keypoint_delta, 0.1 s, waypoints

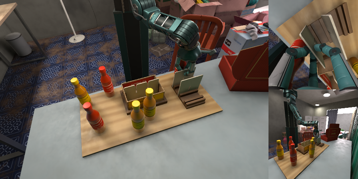R 209 481 521, 0 100 0, -69 0 -72, 0, tips 0 -7 151, 9 5 152, -6 3 151. Base. Camera 1398, -6 75 66, 100 8 0

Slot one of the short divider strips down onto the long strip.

R497442499521500511477500487t500521486i470482475m526485478 B499500500
